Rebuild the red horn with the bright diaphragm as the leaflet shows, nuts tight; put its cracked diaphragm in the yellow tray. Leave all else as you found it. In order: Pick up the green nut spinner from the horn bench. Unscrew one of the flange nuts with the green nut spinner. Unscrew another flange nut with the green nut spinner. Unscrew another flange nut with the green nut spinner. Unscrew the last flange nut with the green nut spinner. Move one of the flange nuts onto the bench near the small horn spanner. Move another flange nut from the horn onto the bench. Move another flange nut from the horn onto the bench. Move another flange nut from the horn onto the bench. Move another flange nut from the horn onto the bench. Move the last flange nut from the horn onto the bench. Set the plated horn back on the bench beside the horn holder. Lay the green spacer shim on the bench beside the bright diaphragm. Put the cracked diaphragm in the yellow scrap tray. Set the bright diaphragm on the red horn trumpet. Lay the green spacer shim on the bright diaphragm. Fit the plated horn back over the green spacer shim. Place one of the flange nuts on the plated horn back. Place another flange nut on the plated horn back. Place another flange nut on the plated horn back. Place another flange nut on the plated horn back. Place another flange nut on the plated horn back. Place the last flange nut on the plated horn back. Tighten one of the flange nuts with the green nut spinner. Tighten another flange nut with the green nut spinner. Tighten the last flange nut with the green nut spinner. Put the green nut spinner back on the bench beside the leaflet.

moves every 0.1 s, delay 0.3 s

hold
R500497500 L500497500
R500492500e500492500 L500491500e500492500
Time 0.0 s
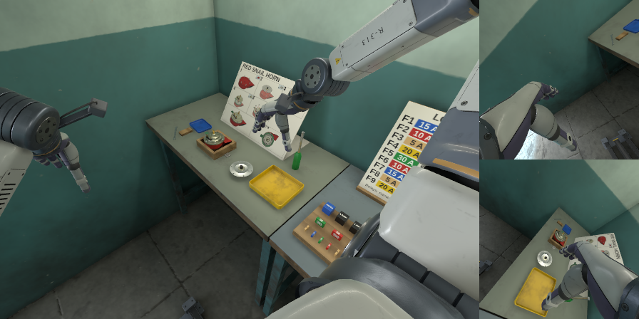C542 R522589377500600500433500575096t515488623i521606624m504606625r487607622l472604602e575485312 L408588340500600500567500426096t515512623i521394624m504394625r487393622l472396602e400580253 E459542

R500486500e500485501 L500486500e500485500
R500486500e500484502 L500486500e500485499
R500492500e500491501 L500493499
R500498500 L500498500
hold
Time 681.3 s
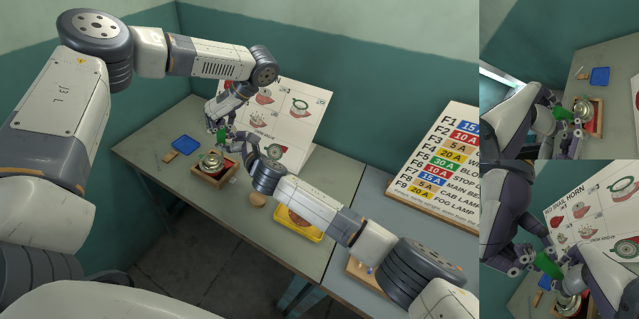C548 R487617379415531542544500590016t515525624i515566626m506545563r490543556l478541551e575600278 L486606380500600500599500511013t515473625i515434626m507456574r490460566l478461559e444535342 E524548

Rm500500506l501500503 Lt501487496i502513495m500500497r500500497l501499497
Rm500501504r500500503l500500503 Li502513496
Rm500501503r500500502l500500503 Lt501486496m500500497r500500497l501500497
Rr500500502l500500502 Lm500500497r500500497
Lm500500497l500500498
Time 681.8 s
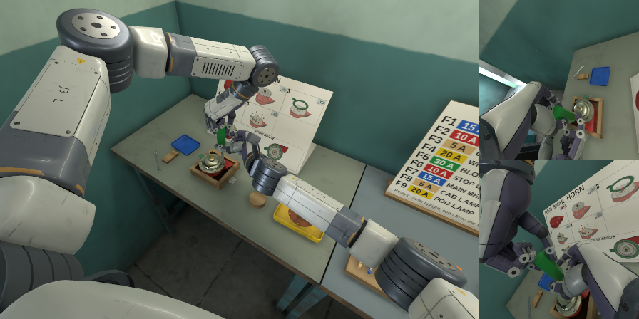C548 R487617379415531542544500590022t515521624i515573626m507543572r490540563l479540556e575600278 L485606380500600500599500511011t515472624i515436625m507456572r490460564l479461557e444535342 E524548

Rr500500501l501500501 Lt501487497i502513496m500500497r500500497l500500498
L500500500500502500500
Rl500499501 L500500500500510500500m500500497r500499497l500499498
L500500500500520500500
L500500501500535500500m500500497r500499498
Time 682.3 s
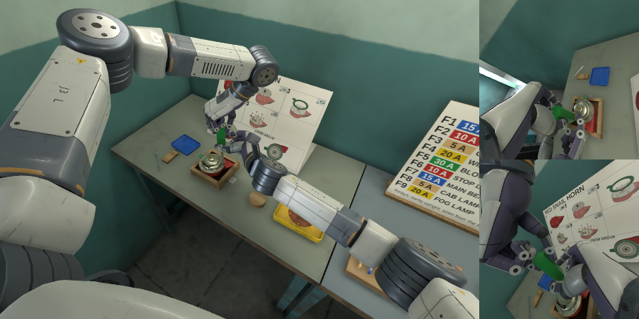C548 R487617379415531542544500590022t515521624i515573626m507543574r490540565l479540559e575600278 L485606380500600500599500510011t515472624i515436625m507456568r490460560l479460554e444535342 E524548

L500500501500548500500e475487494
L501500500500554500500m500499498r500499499l500499499
L501500499500554500500
L501500500500554500500e457494487
L501500500500555500500r500499499
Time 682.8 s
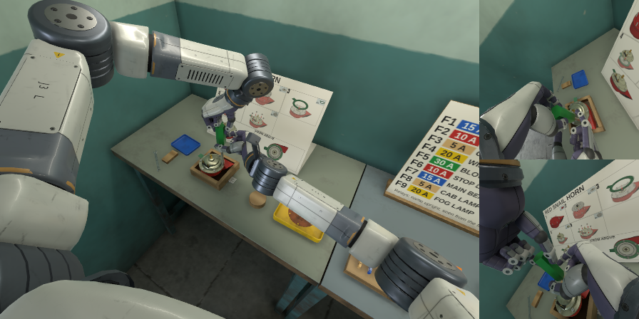C548 R487617379414531542544500590022t515521624i515573626m507543574r490540566l478539560e574600278 L486606380500600500589500455011t515472624i515436625m507456564r490459557l478459552e437532341 E524548

L501500499500555499500
L500500499500554499500e448516479
R499500500 L499500499500553500500
L500500500500552500500
L500500500500547499500
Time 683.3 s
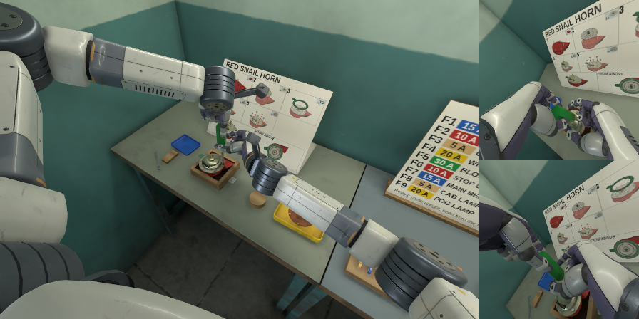C547 R487617379414531542544500590022t515521624i515573626m507543574r490540566l478539560e575600278 L486606380500600500513500401011t515472624i515436625m507455563r490458556l478459551e416530334 E524548

L500500500499541499500e483501488
L499500500499537499500
L500500500500535499500
L500500501500535499500
L499500501500535500500
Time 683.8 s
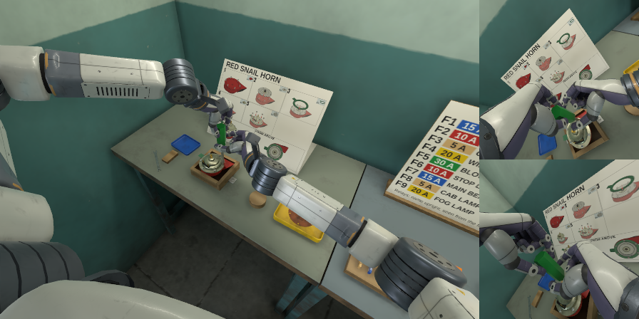C547 R487617379415531542544500590022t515521624i515573626m507543574r490540566l478539560e575600278 L487606379499600500435499424011t515472624i515436625m507455563r490458556l478459551e400535325 E524548

L499500500500537500500
L500500499500539500500
L500500499500542500500
L500500499500548500500
L499500500500552499500e535510522
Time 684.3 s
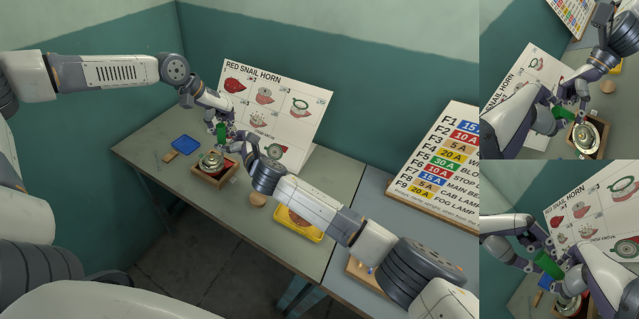C548 R487617379415531542544500590022t515521624i515573626m507543574r490540566l478539560e575600278 L486606379499600500403499477011t515472624i515436625m507455563r490458556l478459551e400540326 E524548

L499500500500554499500
L499500500500555500500e549504523
L500500500500556501500
L500500500500556501500e554500517
L499500501500555501500
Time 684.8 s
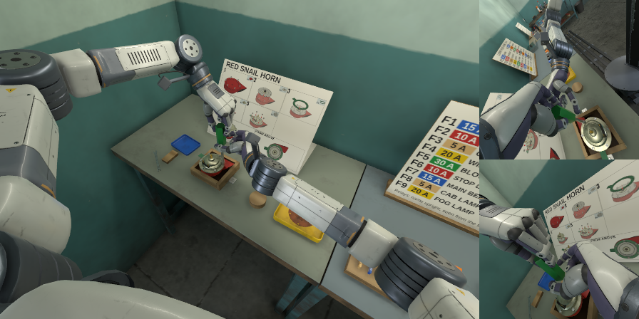C548 R487617379415531542544500590022t515521624i515573626m507543574r490540566l478539560e574600278 L486606379501600500420501560011t515472624i515436625m507455563r490458556l478459551e414546335 E524548

L498500501500556501500e546495508
L499500501501556501500
L499499502501552502500
L499500501501534502500
L499500501
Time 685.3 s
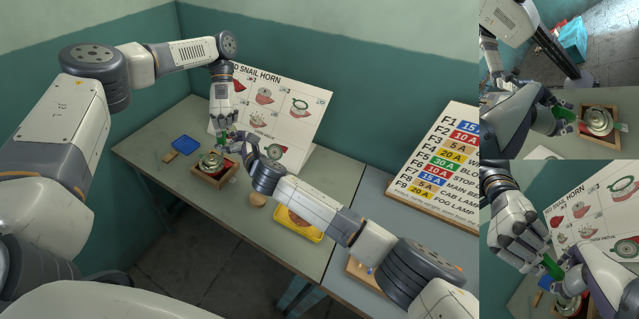C548 R487617379414531542544500590022t515521624i515573626m507543574r490540566l478539560e574600278 L485606379502600499505501600011t515472624i515436625m507455563r490458556l478459551e438546343 E524548

hold
hold
hold
Rt500505500i500495500 Lt500493498i501507498
R500500499 Lt501500500i500501500
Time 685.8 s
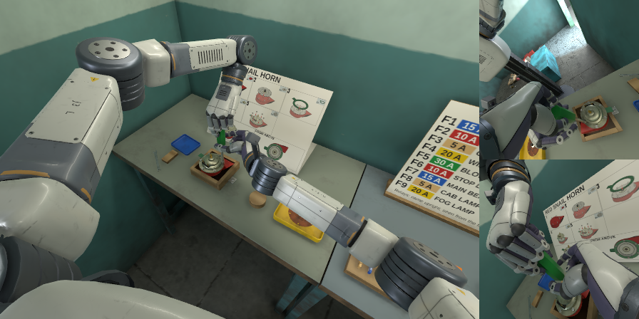C548 R487617379415531542544500590022t515521624i515573626m507543574r490540566l478539560e575600278 L485606379500600500543500590011t515472624i515436625m507455563r490458556l478459551e446545343 E524548

Ri500495500 Lt500502500i500498500
Rt500504500i500494500 Lt500504500i500496500
Lt500508500i500491500m500500502r500501502l500501501
Rt500504500i500494500 Lm500501507r500503503l501503503
Rt500501500i500497499 Lt500504500i500495500m499502507r500501506l501502505
Rt501506499i501492498m500500499r500500499l501500499 Li500499500m499501507r500501504
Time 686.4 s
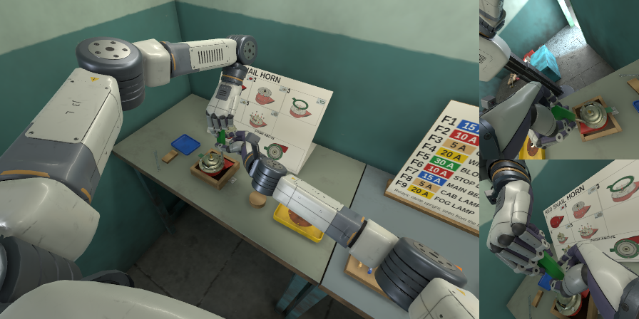C547 R487617379415531542544500590014t515526624i515567626m507543574r490540566l478539560e575600278 L485606379500600500543500590015t515474624i515433625m507455563r490458556l478459551e446545343 E524548

Rt501512497i502488496m500500497r500500497l501500497 Lm500500505r500500503
Rt501513496i502488496 Lm500500502r500500502l500500502
Rt501515496i502487496m500500497r500500497l501500497 Lm500500502r500500502
Rm500500497r500500497l501501497 Lr500500502l500500502
Rt501514497m500500497 L500500500500495500500r500500502l500500502
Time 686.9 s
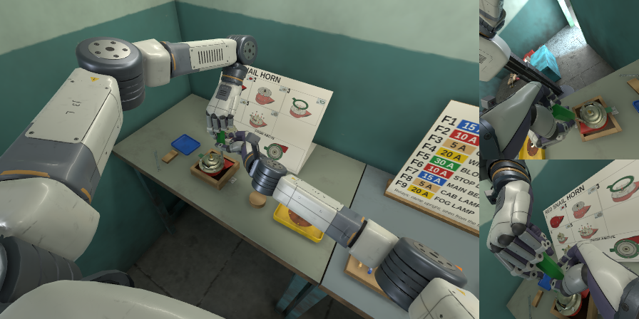C548 R487617379414531542544500590011t515527624i515563625m507544573r490540564l479539558e575600278 L485606379500600500543500590024t515481624i515426626m506457572r490460562l479461556e445545343 E524548

Rm500500497r500500497l500500498 L500500500500486500500r500500502
Rm500500497l500500498 L500500500500473500500e490502499
Rm500500497r499501497l500500498 L500500500500458500500
R499500501 L500500500500448499500e467503496
Rt501513496m500500497l500501499 L500500500500445499500
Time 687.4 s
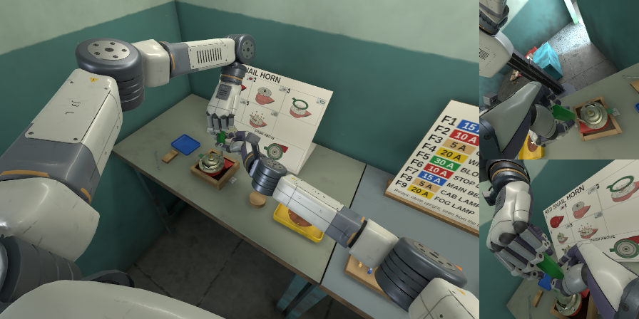C547 R486617379414531542544500590011t515528624i516564625m507544568r491540560l479540554e574600278 L485606379500600500535500594024t515481624i515426626m506457574r490460565l478461559e445545343 E524548

L500500500500445499500e452500489
Rm500501498r500501499l500501499 L500500500500445499500
L501500500500445500500e449494481
L501499500500444500500
Rr500501499l500501499 L501499500501445499500
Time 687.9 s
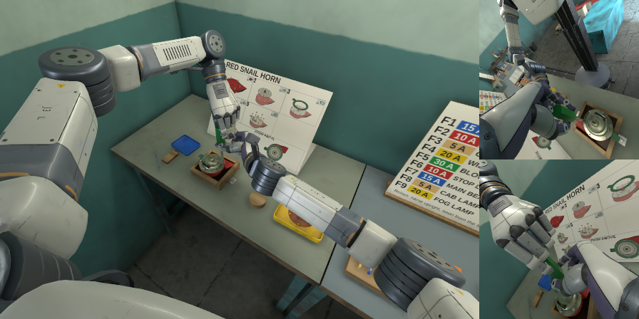C548 R486617379414531542544500590011t515528624i516564625m507544564r490541557l479541552e574600278 L486607379500600500452500588024t515481624i515426626m506457574r490460566l478461559e429547341 E524548

L500499500501446499500e459490476
L500500500501450499500
L500499500501457499500e479484484
L501500500501462499500
L501500500500465499500
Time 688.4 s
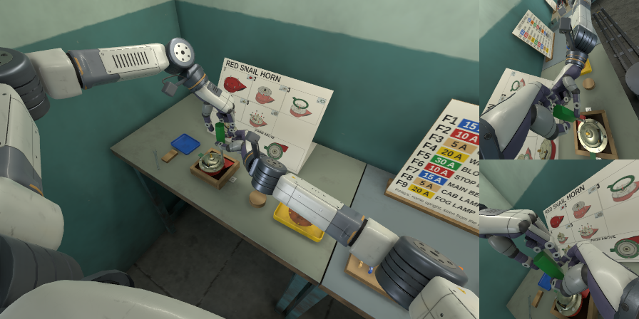C548 R486616379415531542544500590011t515528624i516564625m507545563r490542556l478542551e575599278 L486606380499600499400499509024t515481624i515426626m506457574r490460566l478461559e405543330 E524548

L500501499500466500500
L500500499500466500500e496500497
L500499500500466500500e499513501
L499500501500461500500
L500500502501457500500
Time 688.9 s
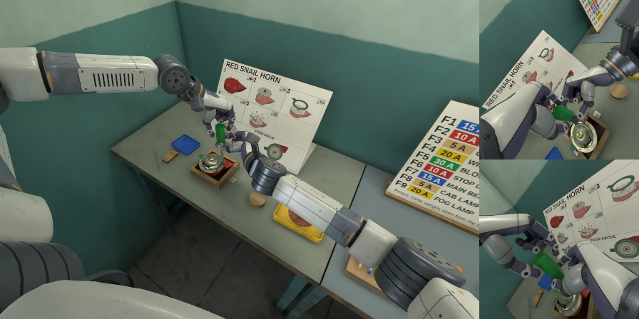C548 R486617379414531542544500590011t515528624i516564625m507545563r490543556l478542551e574600278 L485607380500600500417500444024t515481624i515426626m506457574r490460566l478461559e398536324 E524548

L501499502501452500500
L501499501500448500500
L500500501500445500500
L500501501500444501500e546495524
L500500500500444501500
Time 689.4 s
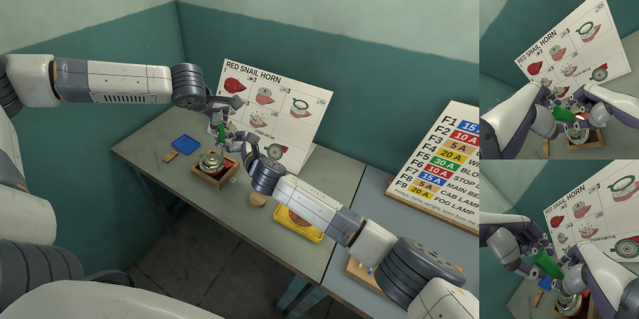C548 R486617379415531542544500590011t515528624i516564625m507545563r490543556l478542551e574600278 L486606380500600500474500403024t515481624i515426626m506457574r490460566l478461559e402539328 E524548

L500500499500445501500e549500519
L499500499499445501500
L499501499499445501500e545495511
L500501499499444501500e545485507
L501499500500444501500e542484504
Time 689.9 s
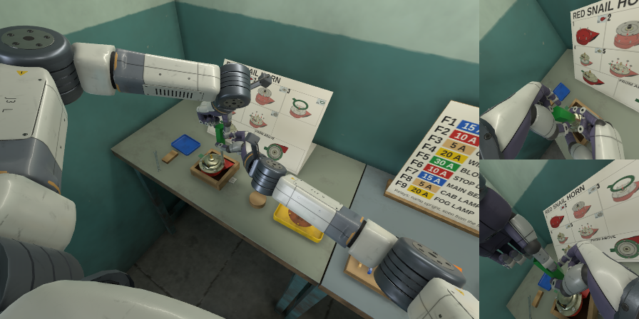C548 R486617379415531542544500590011t515528624i516564625m507545563r490543556l478542551e574600278 L485606380501600501565500424024t515481624i515426626m506457574r490460566l478461559e423539338 E524548

L501498500500459500500e529489502
L500499500500480500500
hold
hold
hold
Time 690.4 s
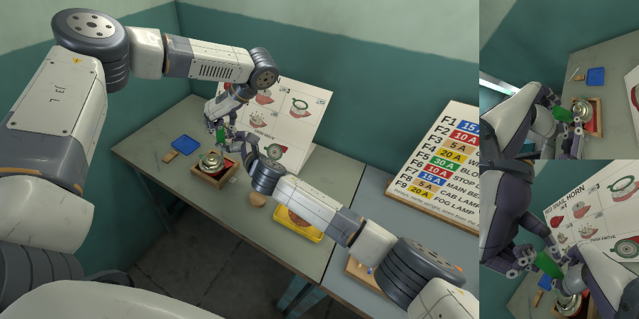C548 R486617379414531542544500590011t515528624i516564625m507545563r490543556l478542551e574600278 L485606380500600500600500506024t515481624i515426626m506457574r490460566l478461559e443534342 E524548

Rt501509498i501491498 Lt500495500i500506500
Rt500503499i500497499
Rt500499500i500501500 Lt500495500i500506500
Rt500496500i500503500 Lt500496500i500506500
Rt500495500i500506500m500500501 Lt499496500i500506500
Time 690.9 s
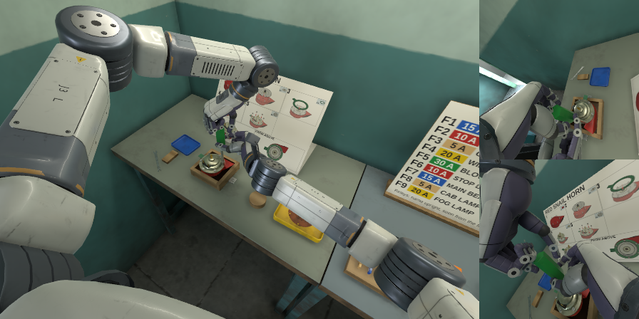C548 R486617379415531542544500590011t515528624i515564625m507545563r490543556l478542551e574600278 L485606380500600500599500511023t515480624i515427626m506457574r490460566l478461559e444534342 E524548

Rt500493500i500508500m500499505r500498503l500499501 Lt499496500i500506500
Rt500496500i500506500m500499506r500498506l501498505 Lt500499500i500502500
Ri500502500m500500506r500499505l500498504 Lt501494499i501506498m500500499r500500499
Rm499500506r500500503l501499506 Lt502489497i502511496m500500497r500500497l501499498
Rm499500505r500500502 Lt501486496i502513496
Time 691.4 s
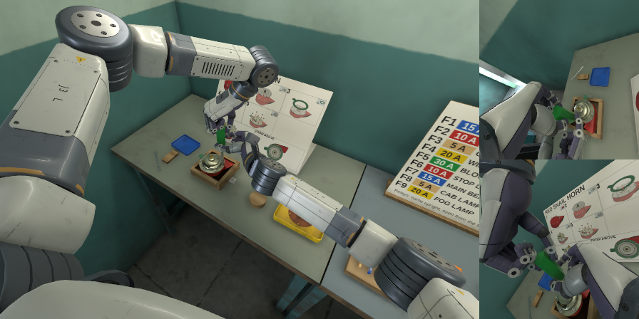C548 R486617379415531542544500590020t515522624i515570626m507544564r490542556l478542551e574600278 L485606380500600500599500511013t515474625i515435626m506457574r490460566l478461559e444534342 E524548

Rr500500502l501499504 Lm500500497r500500497l501499497
Rt500501500m500500502r500500502l500500502 Li502513496m500500497r500500497
Rr500500502l500500501 Lm500500497l500500498
Rr500500502 Lm500500497r500500497l500500498
Rr500500502 L500500500500502500500
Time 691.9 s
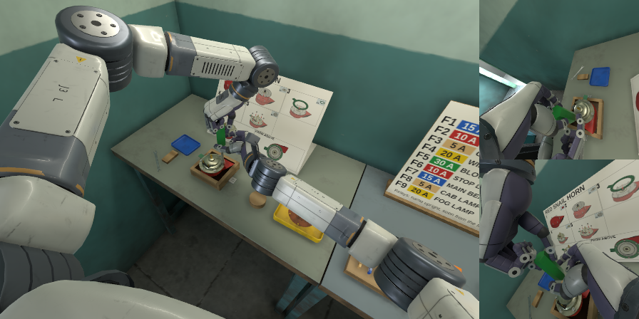C548 R486617379415531542544500590023t515520624i515573626m506544573r490541563l479539558e574600278 L485607380500600500599500511011t515472624i515437625m506456571r491460563l479460557e444534342 E524548

L500500500500511500500m500500497r499500497l500500498
L500500500500522500500
L501500501500537500500t501487497m500500497r500499498l500499498e483490496
L501500501500548500500
L501500500499554500500e467487491
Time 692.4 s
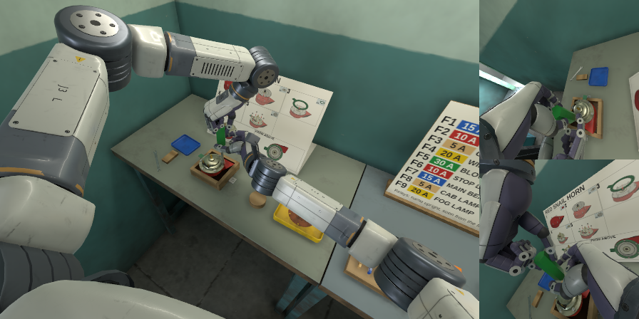C548 R486617379414531542544500590022t515521624i515573626m506543574r490541566l479539559e574600278 L485607380500600500600500505011t515472624i516437625m507456567r490460559l479460554e444534342 E524548

L500500500500555500500m500499498r499499499l500499499
L501500500500555500500
L501500499500555499500
L501500499499555499500r500498499
L500500500500555500500
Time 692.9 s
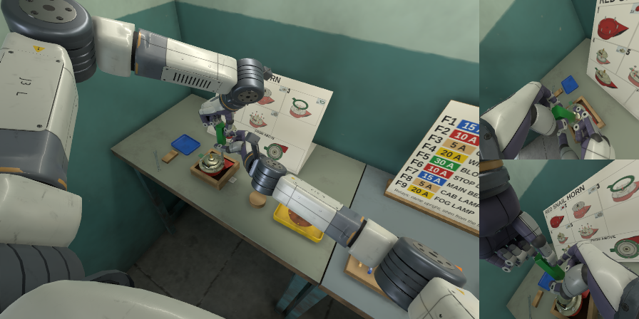C547 R486617379414531542544500590022t515521624i515573626m506543574r490541566l479539559e574600278 L486606380500600500572500430011t515473624i516437625m507456563r490459557l478459552e430528338 E524548

L500500500500553500500
L500500499500551499500
L500500500500546499500
L499500500500539499500e484503489
L499500501499536499500
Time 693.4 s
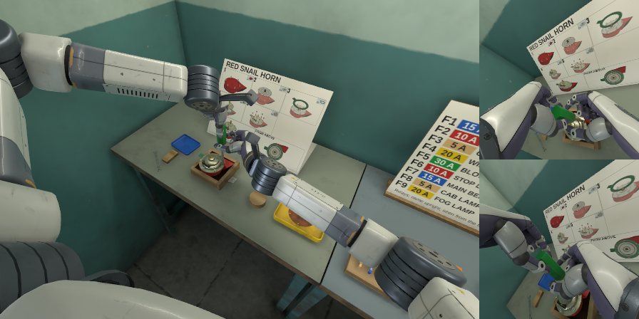C547 R486617379414531542544500590022t515521624i515573626m506543574r490541566l479539559e575600278 L486606380499600500482500402012t516473624i516437625m507455562r490457556l478458551e407532329 E524548

L499500501499535500500
L500500501500534500500
L500500500500534500500
L499500500500537499500
L499500499500540499500
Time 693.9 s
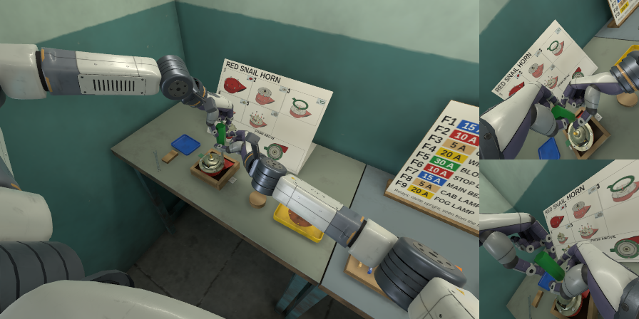C547 R486617379415531542544500590022t515521624i515573626m506543574r490541566l479539559e574600278 L486606379499600499422499438012t516473624i516437625m507455562r490457556l478458551e399535324 E524548

L500500499500542500500
L500500499500547500500
R501500500 L500500500500552500500e536508522
L500500500500555500500
L500500500500555500500e550503523
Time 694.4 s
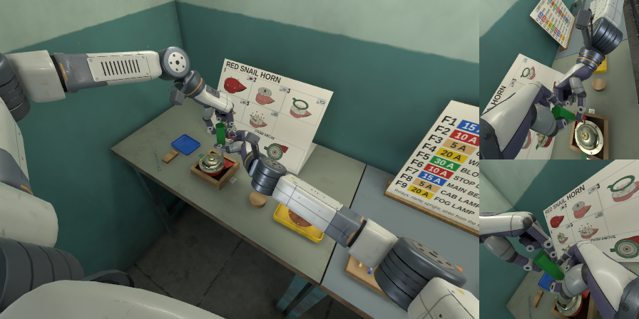C548 R486617379415531542544500590022t515521624i515573626m506543574r490541566l479539559e574600278 L486606379500600500400500499012t516473624i516437625m507455562r490457556l478458551e403542328 E524548

L499500500500556500500
L499500501500555501500
L499500501500556501500e553499513
L499500501501556501500
L499500501501555501500
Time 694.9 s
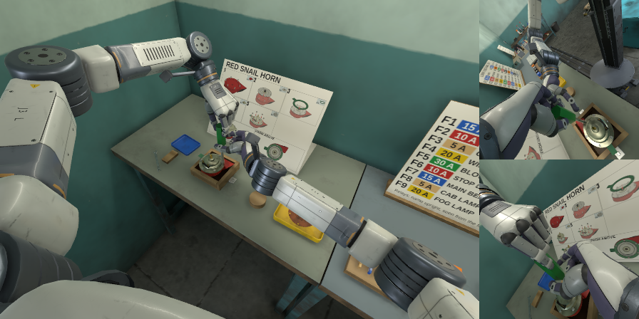C548 R486617379415531542544500590022t515521624i515573626m506543574r490541566l479539559e574600278 L485606379501600500440501580011t516473624i516437625m507455562r490457556l478458551e424546339 E524548

L499500501501552502500e528492502
L499499502501534502500
L499499502501514501500
L499500501
hold
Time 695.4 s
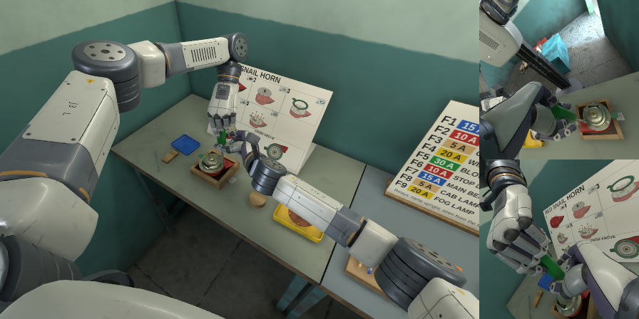C548 R486617379415531542544500590022t515521624i515573626m506543574r490541566l479539559e574600278 L485606379501600499532500595011t516473624i516437625m507455562r490457556l478458551e444545343 E524548

hold
Rt500504500i500494500 Lt501493498i501507498
Lt501500500i500501500
Rt500504501i500494500 Lt500502500i500498500
Rt500503500i500494499 Lt500504500i500496500
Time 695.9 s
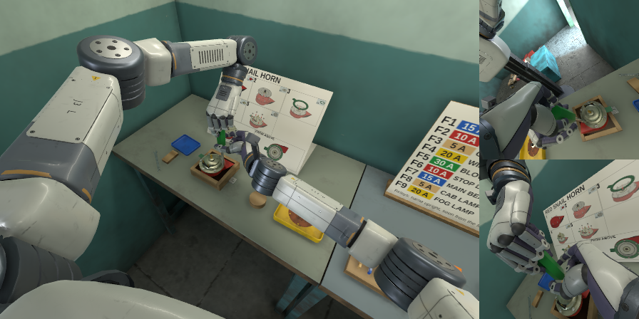C548 R487617379415531542544500590022t515521624i515573626m506543574r490541566l479539559e574600278 L485607379501600500544500590012t516473624i516437625m507455562r490457556l478458551e446544343 E524548

Rt500504500i500494500 Lt499508500i500490500m500501503r500501502l500501501
Rt500505500i500499500 Lt499506500i500490500m500501507r500504503l501502505
Rt500502499i500498499 Li500494500m500501509r500501505l500501503
Rt501506499i501493498m500500499r500500499l500500499 Li500499500r500501503l501501505
Rt501510497i502487496m500500497r500500497l500500497 Lt500499500m500500505r500499505l501501504
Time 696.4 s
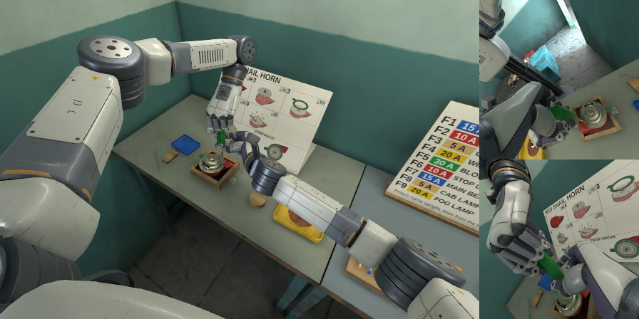C548 R487617379415531542544500590013t515526624i515565626m506543574r490541566l479539559e574600278 L485607379500600500544500590019t516477624i515431626m507456563r490457556l478458551e446544343 E524548

Rt501512497i502487496l501500497
Rt501514496m500500497r500500497 Lr500499503l500500502
Rm500500497r500500497l501501498 Lr500500502l500500501
Rt501513497m500500497l500501498 L500500500500495500500
Rm500500497r500500497l500500498 L501500500500486500500
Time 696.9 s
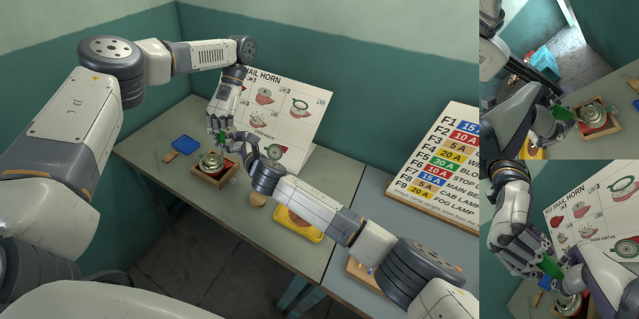C548 R486617379415531542544500590011t515527624i516563625m506544572r490541563l479539557e574600278 L485607379500600500544500590024t515480624i515426626m507457573r490459563l479461558e446544343 E524548

Rm500500497l500500498 L500500500500472500500r500501501
Rm500500497r500501497l500501498 L500500500500457500500e480505499
L500500500500448500500
Rm500500497r500501498l500501498 L500500500500446500500e460500493
L500500500500445499500
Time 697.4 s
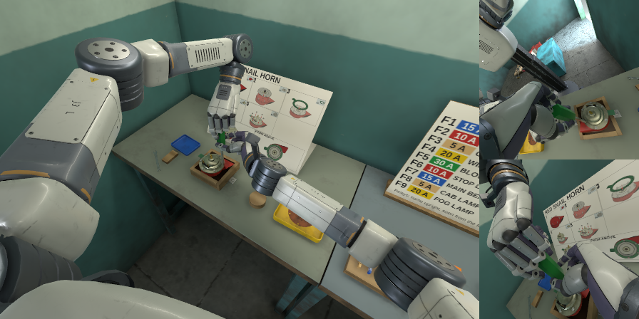C548 R486617379414531542544500590011t515528624i516564625m506544567r490540559l479540554e574600278 L485607379500600500525500597024t515480624i515426626m507457574r490459565l479461559e444545343 E524548

Rm500501498r499501499l500501499 L500500500500445499500
R500499501 L501499499500445499500e446498481
L501500499500445499500
L500500500501445499500e453491476
R500501499 L500500500501446500500
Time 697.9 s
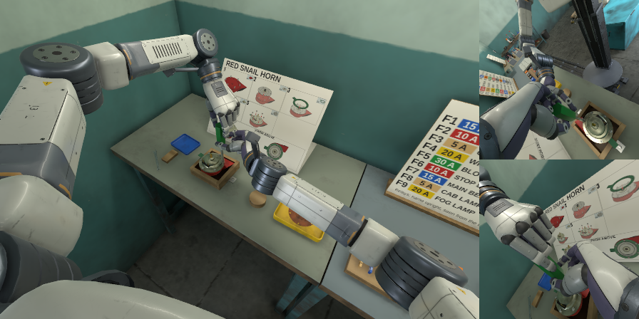C548 R486616379414531542544500590011t515528624i516564625m506544563r490542557l478542551e575599278 L485606380499600500436499577024t515480624i515426626m507457574r490460566l479461559e424545339 E524548

L501499500501451499500
L501499499501458499500e478484483
L500500499500463499500
L500500500500465499500
L501501500500466500500
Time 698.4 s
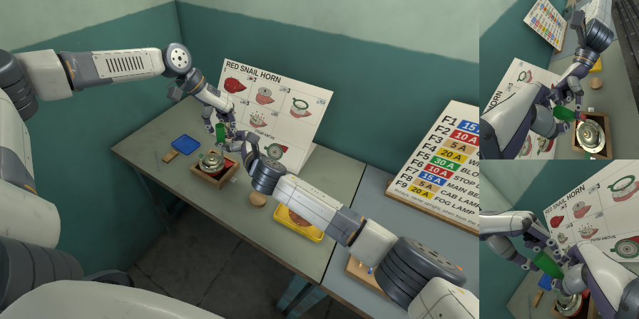C548 R486617379415531542544500590011t515528624i516564625m506545563r490542557l478542551e574600278 L486606380499600500400499492024t515480624i515426626m507457574r490460566l479461559e402542328 E524548

L501500500500467500500e498497498
L500500500500467500500e498508500
L499500500500463500500e500517503
L499499501500458500500e507518508
L500499502501453500500
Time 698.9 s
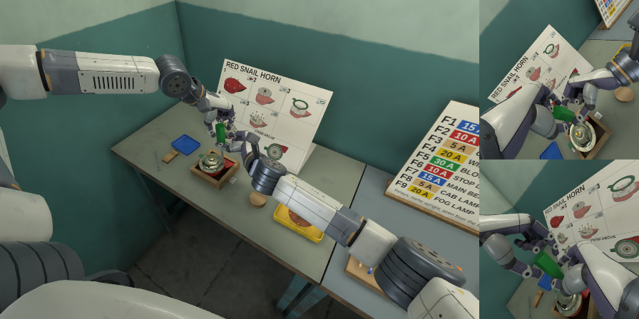C548 R486617379414531542544500590011t515528624i516564625m506545563r490542557l478542551e574600278 L486606380500600500423500436024t515480624i515426626m507457574r490460566l479461559e399536324 E524548

L501500501501449500500
L501500501500446500500
L500500500500444500500e544496524
L500500500500445501500e550492523
L500500500500444501500
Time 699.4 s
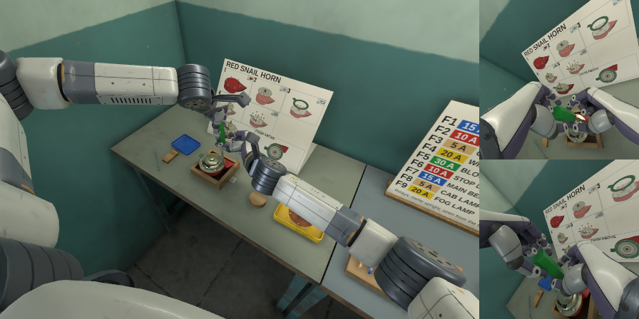C548 R486617379415531542544500590011t515528624i516564625m506545563r490542557l478542551e574600278 L486606380500600500489500401024t515480624i515426626m507457574r490460566l479461559e404542329 E524548

L500500500499444501500e547500516
L500501499499444501500e545497512
L500500499499445501500e546483508
L500499500499445501500e543478504
L500498500500454500500e534483502
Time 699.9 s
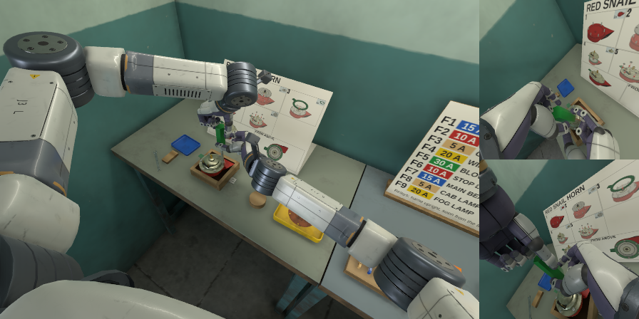C547 R486617379415531542544500590011t515528624i516564625m506545563r490542557l478542551e574600278 L485607380501600500576500435024t515480624i515426626m507457574r490460566l479461559e427541340 E524548

L500499500500475500500
hold
hold
L500500500
hold
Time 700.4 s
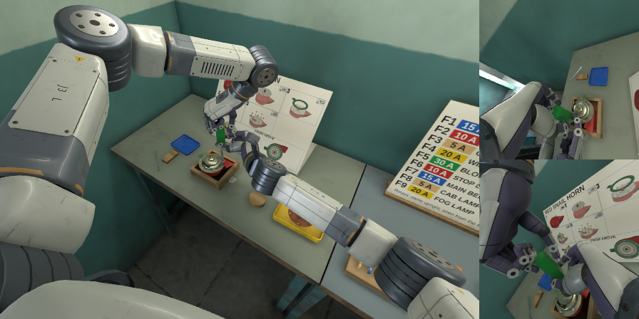C548 R486617379414531542544500590011t515528624i516564625m506545563r490542557l478542551e574600278 L485606380500600500600500508024t515480624i515426626m507457574r490460566l479461559e444534342 E524548

hold
L501500500
hold
hold
Rt502510497i501490497r500501499 Lt500495500i500505500
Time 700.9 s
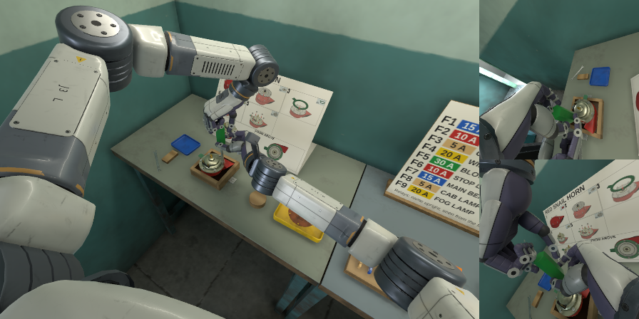C548 R486617379414531542544500590011t515528624i516564625m506545563r490542557l478542551e574600278 L485606380500600500599500511024t515480624i515426626m507457574r490460566l479461559e444534342 E524548

Rt500504499i500496499
Rt500499500i500501500r500499500 Lt500495500i500506500
Rt500497500i500503500r500499500 Lt500496500i500506500
Rt500495500i500505500 Lt500496500i500506500
Rt500494500i500507500m500499504r500499502l500500502 Lt500496500i500506500
Rt500496500m500500506r500499506l501498505 Lt500499499i500503499
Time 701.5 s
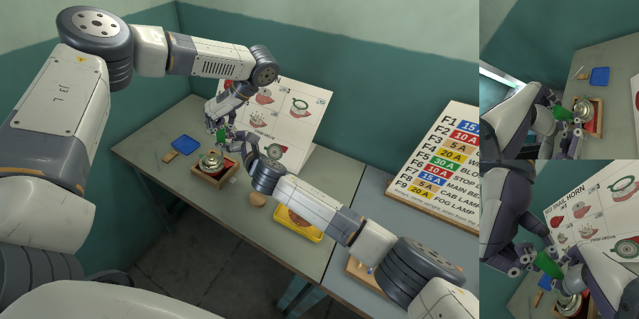C548 R486617379415531542544500590013t515527624i515565625m506545563r490543556l478542551e574600278 L485606380500600500599500511016t515475624i516431626m507457574r490460566l479461559e444534342 E524548

Rm500500506r500499506l501497505 Lt500494498i501507498m500500499r500500499
Rm500500506l501498505 Lt500489497i501511497m500500497r500500497l500500497
Rm500499505r500500502l500500503 Lt501486496i502512496l501500497
Rr500500502l500500502 L500500500m500500497r500500497
Rm500500502r500500502l500500502 Lt501486497i502512496m500500497r500500497l501499498
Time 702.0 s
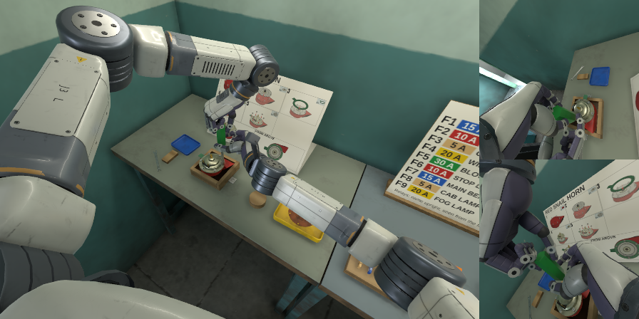C548 R486617379414531542544500590022t515521624i515572625m506544569r490541561l479540555e574600278 L485606380500600500599500511012t515473624i516436626m507457574r490460566l479461559e444534342 E524548

Rr500500502 Lt501487497m500500497l500500498
Rr500500502 Lm500500497r500500497l500500498
L500500500500501500500m500500497r500500497l500500498
R504500498 L500500500500509500500
R508500496 L500500500500519500500m500500497r500499498l500499498
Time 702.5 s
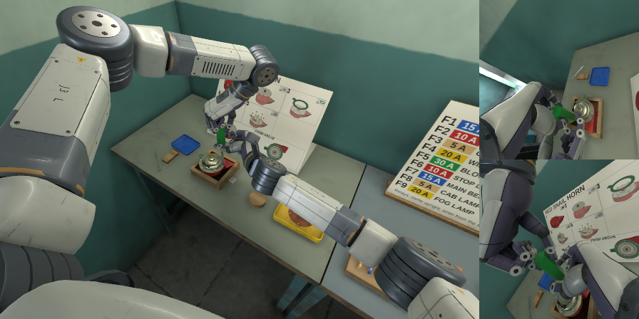C548 R486617379414531542544500590022t515521624i515573625m506544574r490540565l478539559e574600278 L485606380500600500599500511011t515472624i516436625m507456569r490460561l479460555e444534342 E524548

R515500492 L501500500500534500500e485488496
R520500490 L501500500500546500500
R523500489 L501500500500553500500m500499498r499499499l500499499
R522500489e523499490 L501500500500554500500e463490490
R517500491e519498492 L500500500500554500500
